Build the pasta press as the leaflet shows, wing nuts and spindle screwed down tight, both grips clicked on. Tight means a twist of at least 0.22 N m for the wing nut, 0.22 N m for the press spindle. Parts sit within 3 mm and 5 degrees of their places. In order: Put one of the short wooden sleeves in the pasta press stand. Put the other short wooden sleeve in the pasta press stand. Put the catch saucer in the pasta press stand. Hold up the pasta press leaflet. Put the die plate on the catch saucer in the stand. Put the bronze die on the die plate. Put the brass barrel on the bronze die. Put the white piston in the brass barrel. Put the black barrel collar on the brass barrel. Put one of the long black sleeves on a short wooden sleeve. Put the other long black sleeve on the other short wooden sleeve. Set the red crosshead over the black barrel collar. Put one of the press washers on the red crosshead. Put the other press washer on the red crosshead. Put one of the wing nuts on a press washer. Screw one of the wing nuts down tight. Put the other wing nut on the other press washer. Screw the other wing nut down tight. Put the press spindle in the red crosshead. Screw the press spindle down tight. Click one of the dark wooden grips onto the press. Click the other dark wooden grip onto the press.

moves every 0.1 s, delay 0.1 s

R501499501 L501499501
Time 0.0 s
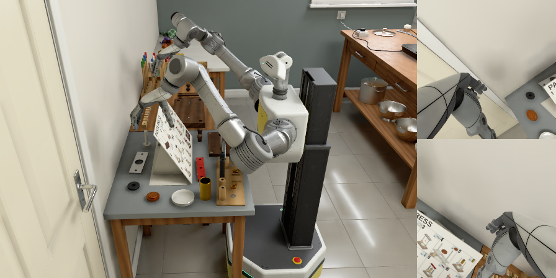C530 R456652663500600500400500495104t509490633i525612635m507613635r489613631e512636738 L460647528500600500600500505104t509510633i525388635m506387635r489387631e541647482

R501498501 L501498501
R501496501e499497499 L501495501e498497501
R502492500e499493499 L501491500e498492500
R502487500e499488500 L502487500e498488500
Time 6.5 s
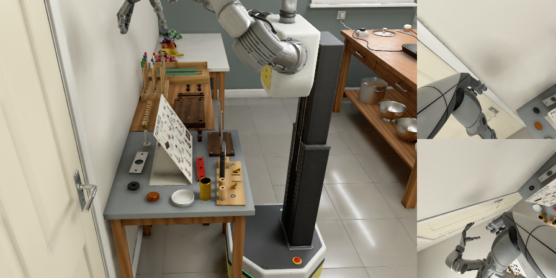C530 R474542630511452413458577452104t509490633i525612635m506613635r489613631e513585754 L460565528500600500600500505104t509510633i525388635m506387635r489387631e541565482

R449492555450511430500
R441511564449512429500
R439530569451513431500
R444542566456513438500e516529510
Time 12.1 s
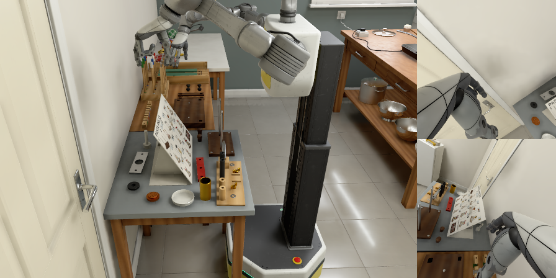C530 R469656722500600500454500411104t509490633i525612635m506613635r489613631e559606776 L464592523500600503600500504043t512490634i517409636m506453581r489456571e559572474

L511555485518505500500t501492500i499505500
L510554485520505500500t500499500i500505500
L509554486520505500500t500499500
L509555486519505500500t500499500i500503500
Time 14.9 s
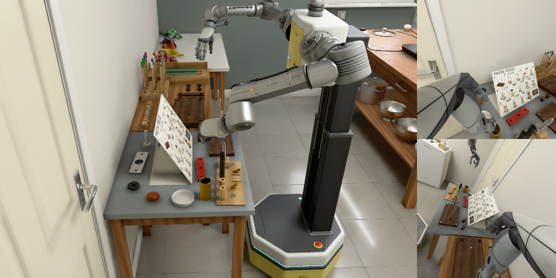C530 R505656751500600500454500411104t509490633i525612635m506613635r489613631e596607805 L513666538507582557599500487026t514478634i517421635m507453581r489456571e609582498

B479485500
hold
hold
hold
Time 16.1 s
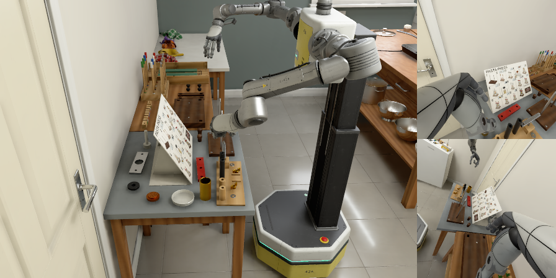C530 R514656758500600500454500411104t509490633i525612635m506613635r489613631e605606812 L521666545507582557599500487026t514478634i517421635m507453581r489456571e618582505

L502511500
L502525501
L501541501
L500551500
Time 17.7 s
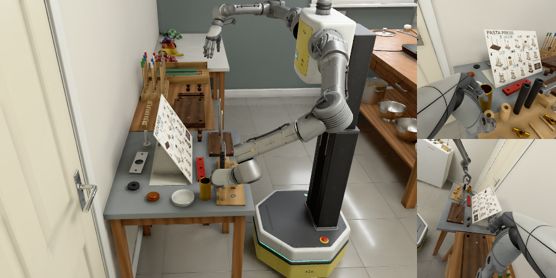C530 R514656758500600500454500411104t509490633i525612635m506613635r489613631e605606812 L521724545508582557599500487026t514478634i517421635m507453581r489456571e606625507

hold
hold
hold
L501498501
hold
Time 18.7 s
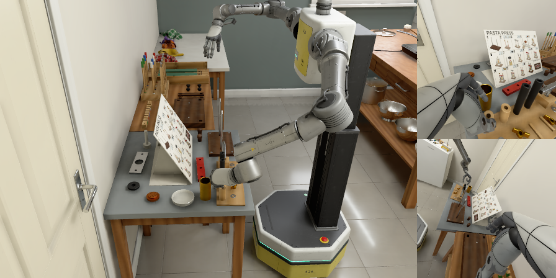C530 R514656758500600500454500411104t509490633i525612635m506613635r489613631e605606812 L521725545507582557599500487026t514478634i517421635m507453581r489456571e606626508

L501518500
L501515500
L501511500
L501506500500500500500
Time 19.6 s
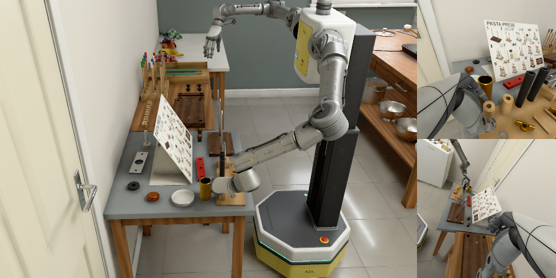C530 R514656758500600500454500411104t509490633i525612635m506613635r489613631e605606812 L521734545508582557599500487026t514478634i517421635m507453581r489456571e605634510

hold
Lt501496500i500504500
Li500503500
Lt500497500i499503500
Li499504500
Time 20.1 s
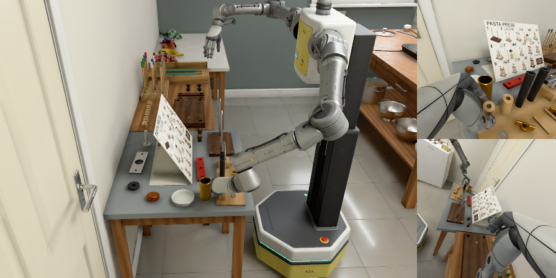C530 R514656758500600500454500411104t509490633i525612635m506613635r489613631e605606812 L521734545508582557599500487017t515473634i517425635m507453580r489456571e605634510

Lt501497500i500504500
Lt500497500i500504500
Lt500497500i500504500
Lt500501500i500501500
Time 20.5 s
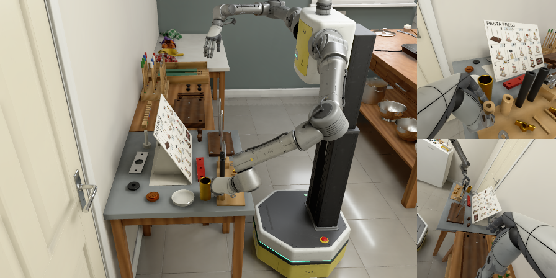C530 R514656758500600500454500411104t509490633i525612635m506613635r489613631e605606812 L521734545508582557599500487013t515470634i516429635m507453580r489456571e605634510

Lt500495499i501506499m500500498r500500499
Lt501490497i502511497m500500496r500500497
Lt501486496i502513496
L501496500t501487496m500500497r500500497
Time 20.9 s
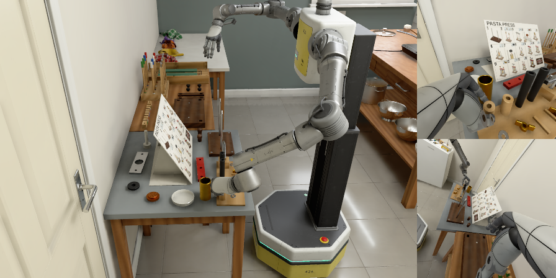C530 R514656758500600500454500411104t509490633i525612635m506613635r489613631e605606812 L521734545508582557599500487012t515469634i517431635m507453578r489456569e605634510

L501489500t501486496i501513496m500500497r500500497e497490497
L501481501t501486497m500500497r500500497e498482495
L501472504t501486497m500500497r500500497e500476493
L500463509500503500500t501486497m500500497r500499497e499470493
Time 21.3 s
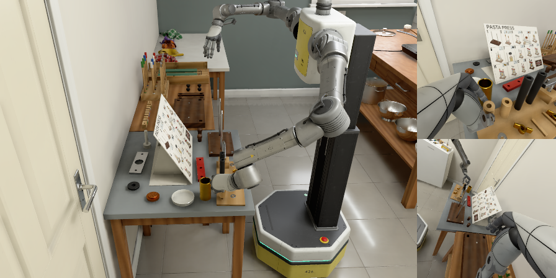C530 R514656758500600500454500411104t509490633i525612635m506613635r489613631e605606812 L521729545507582557599500487011t515469634i516431635m507453574r489456566e605630509

L501454516500508500500t501486496m500500497r500499497e497465493
L499447521501513500500t501486496m500500497r500499497e495464495
L499445523501515500500t501486496m500500497
L499444523500516500500t501486496m500499497r500499498
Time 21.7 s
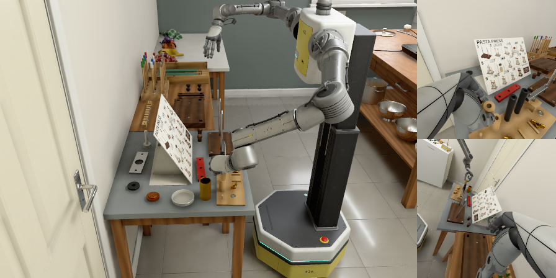C530 R514656758500600500454500411104t509490633i525612635m506613635r489613631e605606812 L521710552514582556597500475011t515469634i516431635m507453571r489455562e604616506

L500445524500518500500t501486496
L500445526501519500500t501486496r500498499
L499447529501519499500t501486496e486483502
L499452535501519499500t501486496
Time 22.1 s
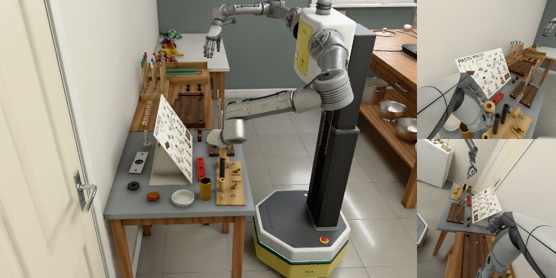C530 R514656758500600500454500411104t509490633i525612635m506613635r489613631e605606812 L521688562527582550588500452011t515469634i516431635m507452568r489454560e603605505

L499458543501519500500t501486496
L500467550501520500500t501486496
L500478555500520500500t501486496
L500487558500519500500t501486496e460514516
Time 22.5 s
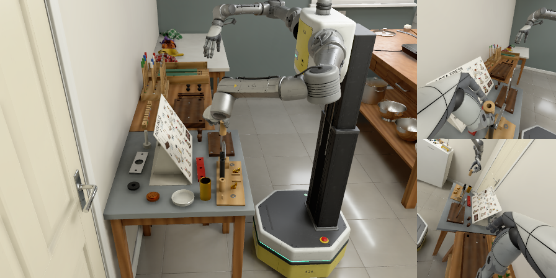C530 R514656758500600500454500411104t509490633i525612635m506613635r489613631e605606812 L521672580540582541571500430011t515469634i516431635m507452568r489453560e595602508

L500494560501519500500t501486496e456515520
L501498560501518500500t501486496
L501500560500518500500t501486496
L501498560500517500500t500486496
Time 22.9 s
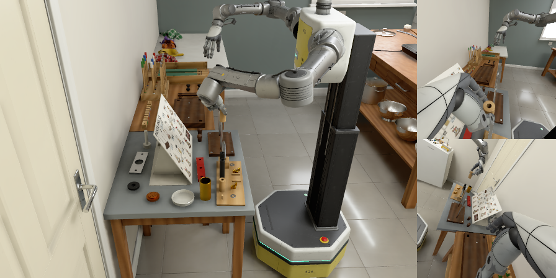C530 R514656758500600500454500411104t509490633i525612635m506613635r489613631e605606812 L521670604550582529550500413011t515469634i516431635m507452568r489453560e578608515

L501498561500516500500t500486496e453514537
L501499559500515500500t500486496e455511540
L502499556501514500500t500486496
L502502546501510501500t500486496
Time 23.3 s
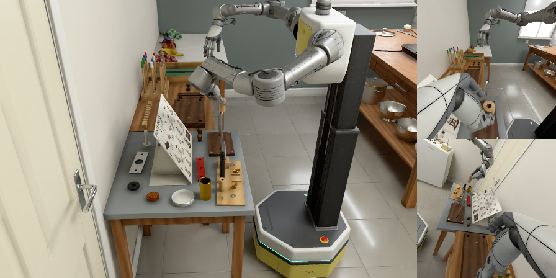C530 R514656759500600500454500411104t509490633i525612635m506613635r489613631e605606812 L521670628556581516528499404011t515469634i516431635m507452568r489453560e559614530

L502508530500505501500t500486496
L501509514t500486496
Lt500486496
Lt500486496
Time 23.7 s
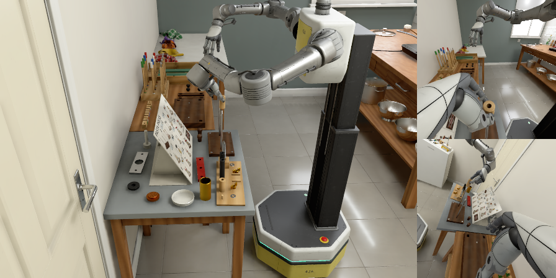C530 R514656759500600500454500411104t509490633i525612635m506613635r489613631e605606812 L521673640557582512521499402011t515469634i516431635m507452568r489453560e550619541

Lt500486496
Lt500486496
Lt500486496
Lt500486496
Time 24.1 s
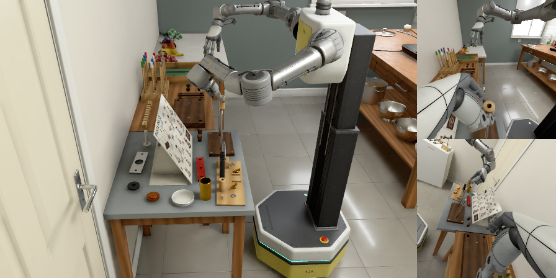C530 R514656759500600500454500411104t509490633i525612635m506613635r489613631e605606812 L521673640556582512522500402011t515469634i516431635m507452568r489453560e550619541

L502500498t500486496
Lt500486496
Lt500486496
Lt500486496
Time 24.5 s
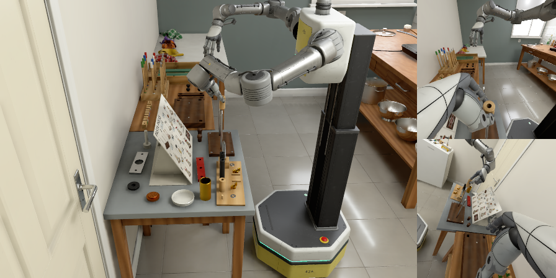C530 R514656759500600500454500411104t509490633i525612635m506613635r489613631e605606812 L521673639556582512522500402011t515469634i516431635m507452568r489453560e550619541

Lt500486496
Lt500486496
L501502500t500486496
L500506500t500486496
L500509500t500486496
L501511499t500486496
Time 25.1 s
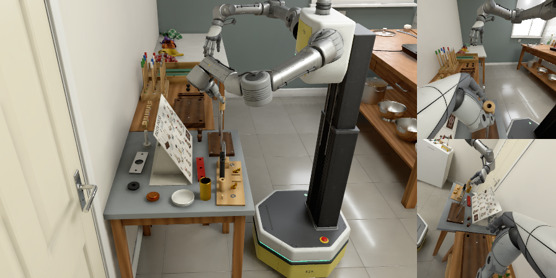C530 R514656759500600500454500411104t509490633i525612635m506613635r489613631e605606812 L521675640556582512522499402011t515469634i516431635m507452568r489453560e550620541

L502511499t500486496
L501511499t500486496
L501510499t500486496
L501510499t500486496
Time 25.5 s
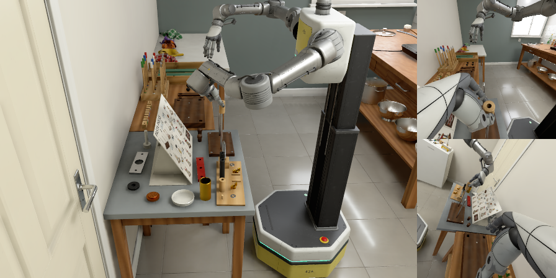C530 R514656759500600500454500411104t509490633i525612635m506613635r489613631e605606812 L521680640556582512522500402011t515469634i516431635m507452568r489453560e550623542

L501506499t500486496
Lt500486496
Lt500486496
L502499499t500486496
L502501499t500486496e498499502
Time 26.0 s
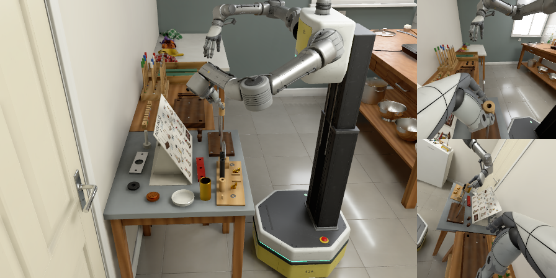C530 R514656759500600500454500411104t509490633i525612635m506613635r489613631e605606812 L521682640556582512522500402011t515469634i516431635m507452568r489453560e550624542

L501512499t500486496e498506505
L501525499t500486496e499514507
L501540499t500486496e501523510
L501550499t500486496e502529513
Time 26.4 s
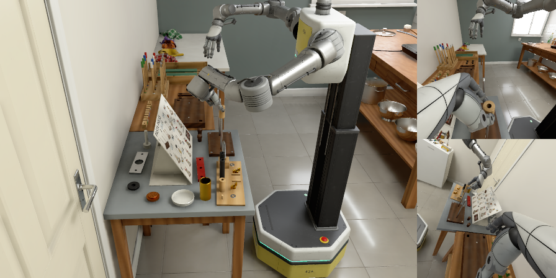C530 R514656759500600500454500411104t509490633i525612635m506613635r489613631e605606812 L521687640557582512522499402011t515469634i516431635m507452568r489453560e550627543

L501556499t500486496e503533516
L502557499t500486496e503533517
L501555499t500486496e503531519
L501551499t500486496e504529519
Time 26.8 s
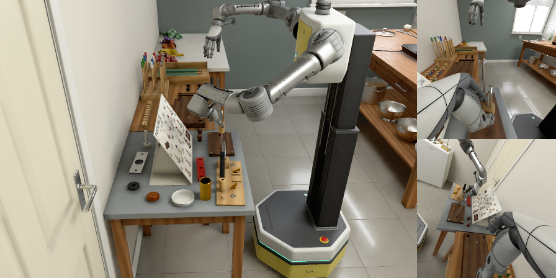C530 R514656759500600500454500411104t509490633i525612635m506613635r489613631e605606812 L521710640557581512522500402011t515469634i516431635m507452568r489453560e551639549

L501541499t500486496e503524518
L502531499t499486496e502518514
L501520500t499486496
L501514499t499486496
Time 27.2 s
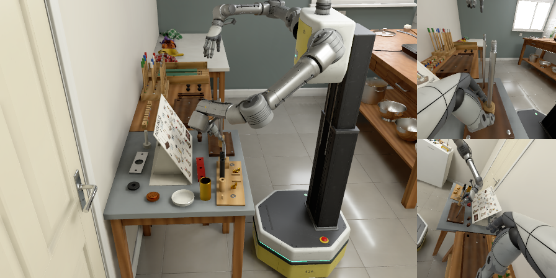C530 R514656759500600500454500411104t509490633i525612635m506613635r489613631e605606812 L521728640557581512522500402011t515469634i516431635m507452568r489453560e553649555

L501507499t499486496
L501502499t499486496
Lt499486496
Lt499486496
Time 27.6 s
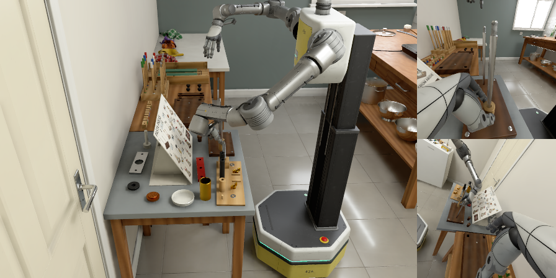C530 R514656759500600500454500411104t509490633i525612635m506613635r489613631e605606812 L521732640556582512522500402011t515469634i516431635m507452568r489453560e553651557

Lt500489497i502510497
Lt500496499i501503499
Lt500501500i500499500
hold
Lt500501500
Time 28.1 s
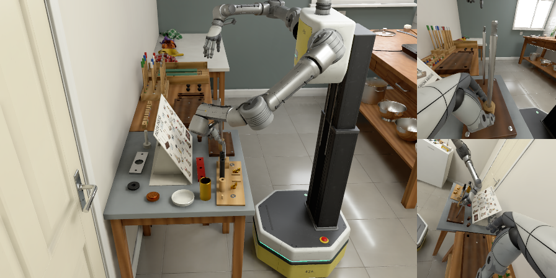C530 R514656759500600500454500411104t509490633i525612635m506613635r489613631e605606812 L521732640556582512522499402013t515470634i517429635m507452568r489453560e553651557

Lt500501500i500499500
Lt500503500i500497500
Lt499507500i500493500m500500502r500501503
Lm500501507r500503506
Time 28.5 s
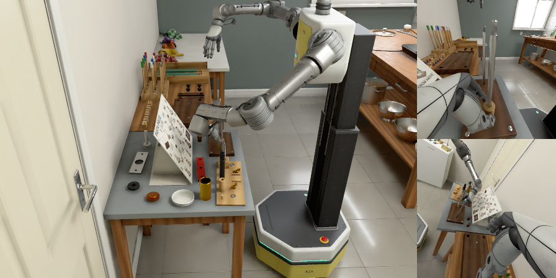C530 R514656759500600500454500411104t509490633i525612635m506613635r489613631e605606812 L521732640556582512522499402017t515472634i516427635m507452568r489453560e553651557

Lt499504500m500502508r500503507
Lm500501508r500502507
Lm500500506r500501505
L500498499
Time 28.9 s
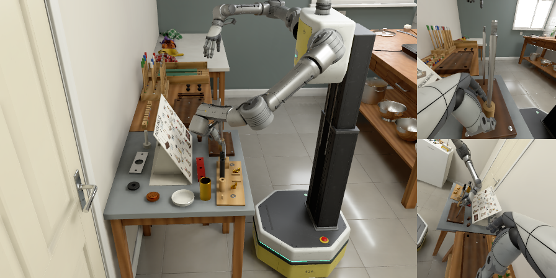C530 R514656759500600500454500411104t509490633i525612635m506613635r489613631e605606812 L521732640556582512522500402024t514477634i516422635m507454577r489456568e553651557

L494493498r500500502
L487487496
L484478496
L486473496
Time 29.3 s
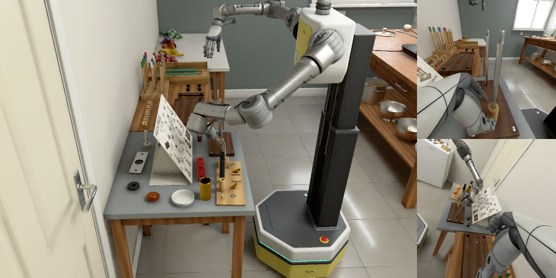C530 R514656759500600500454500411104t509490633i525612635m506613635r489613631e605606812 L517728639556582512522500402024t514477634i516422635m507453580r489457571e552650557

L492474497
L498479498e495488497
L501488499e496493499
Le497498502
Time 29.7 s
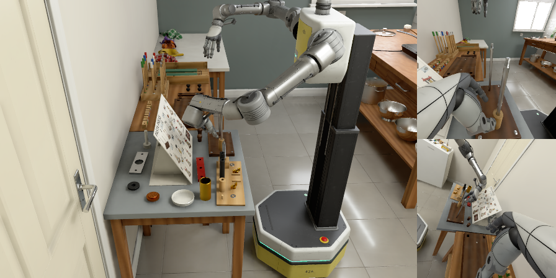C530 R514656759500600500454500411104t509490633i525612635m506613635r489613631e605606812 L514719638556582512522500402024t514477634i516422635m507453580r489457571e550645555

hold
hold
L500497493501497500500
L500494486501493500500
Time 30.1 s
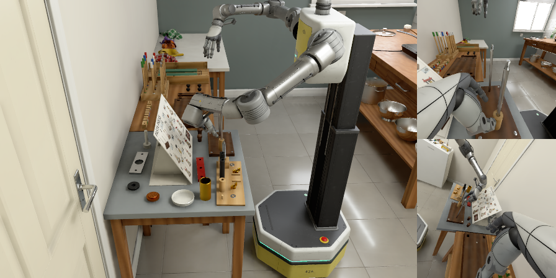C530 R514656759500600500454500411104t509490633i525612635m506613635r489613631e605606812 L514719638556582512522500402024t514477634i516422635m507453580r489457571e550644555

L499492479500488500500
L498491476500485500500
L498490475500484500500
L498489475500483500500e517487471
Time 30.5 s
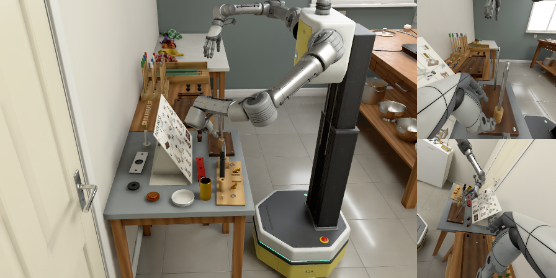C530 R514656758500600500454500411104t509490633i525612635m506613635r489613631e605606812 L513715630553582522539500408024t514477634i516421635m507453580r489457571e555642546

L498490475500483500500e518486472
L499491475501483500500e519487474
L499490476501484500500
L498490477500485500500
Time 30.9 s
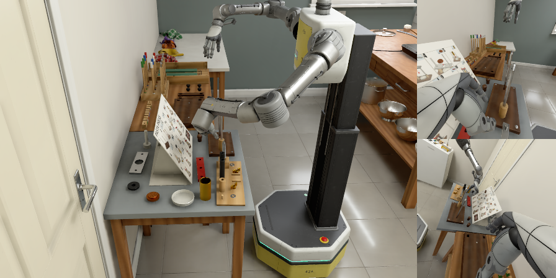C530 R514656759500600500454500411104t509490633i525612635m506613635r489613631e605606812 L511712621546582535560500420024t514477634i516421635m507453580r489457571e563636534

L499492481500488500500
L500495486500492500500
L500497493
hold
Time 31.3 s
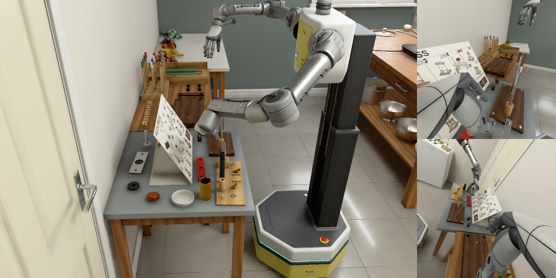C530 R514656758500600500454500411104t509490633i525612635m506613635r489613631e605606812 L510709614541582541571500430024t514477634i516421635m507453580r489457571e569631526

L501499500
hold
B499500500
B490500500
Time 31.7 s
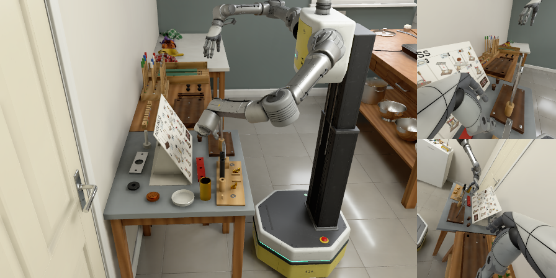C530 R514656759500600500454500411104t509490633i525612635m506613635r489613631e605606812 L510709614541582541571500430024t514477634i516421635m507453580r489457571e569631526

B475499500
B460499500
B455499501
B459500501
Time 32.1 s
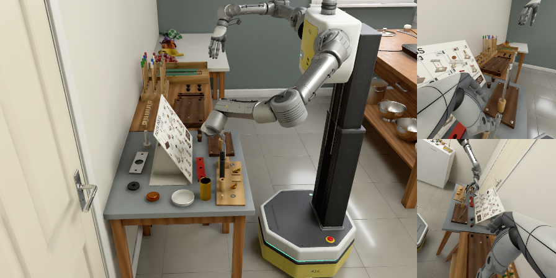C530 R524656759501600500454500411104t509490633i525612635m506613635r489613631e614605813 L521709615541582541571499430024t514477634i516421635m507453580r489457571e578631526

B472500500
hold
hold
hold
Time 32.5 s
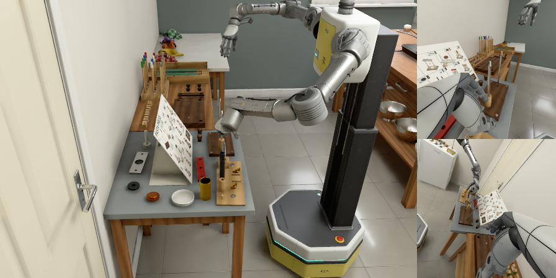C530 R536655760499600500454499411104t509490633i525612635m506613635r489613631e625607813 L533708615540582541571500430024t514477634i516421635m507453580r489457571e590631527

hold
hold
hold
hold
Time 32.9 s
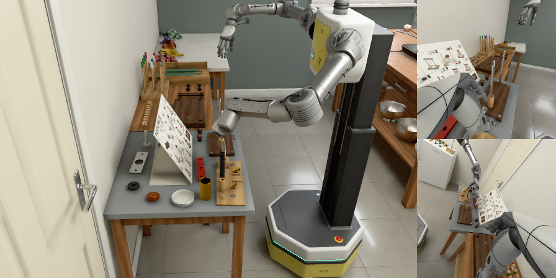C530 R534656760500600500454500411104t509490633i525612635m506613635r489613631e625606814 L531708615541582541571500430024t514477634i516421635m507453580r489457571e590631527

hold
hold
hold
hold
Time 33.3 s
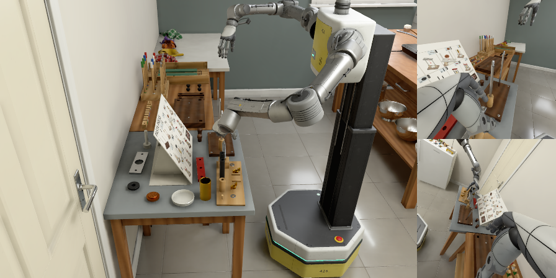C530 R534656760500600500454500411104t509490633i525612635m506613635r489613631e625606813 L531709615541582541571500430024t514477634i516421635m507453580r489457571e590631527

Le505511501
Le512525502
Le516534504
Le517536506
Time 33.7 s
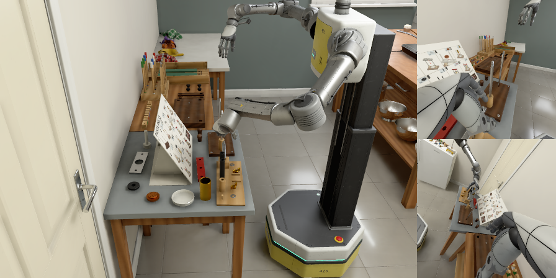C530 R535656760500600500454500411104t509490633i525612635m506613635r489613631e626606814 L531708615541582541571500430024t514477634i516421635m507453580r489457571e593635527

L501500500e517537509
Le517537512
Le516537515
Le511527513
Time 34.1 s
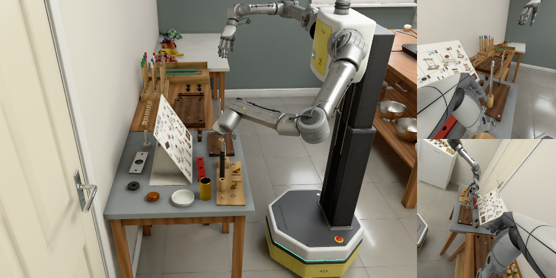C530 R534656760500600500454500411104t509490633i525612635m506613635r489613631e625606814 L531709615541582541571500430024t514477634i516421635m507453580r489457571e600650530

hold
hold
hold
hold
L508500491500496500500t500501500i500499500
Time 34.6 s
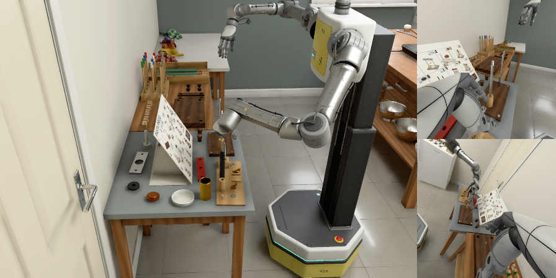C530 R534656760500600500454500411104t509490633i525612635m506613635r489613631e625606814 L531709615541582541571500430024t514477634i516421635m507453580r489457571e603657533

L516502482500491500500
L524504472500486500500
L529505468500483500500
L530505467500481500500
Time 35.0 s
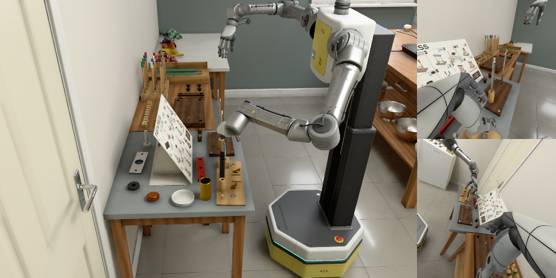C530 R534656760500600500454500411104t509490633i525612635m506613635r489613631e625606814 L536710609536582545579499438025t514478634i516421635m507453580r489457571e613656527

L529505468501480500500
L526505469501480500500
L524505470500480500500
L520506468500480500500
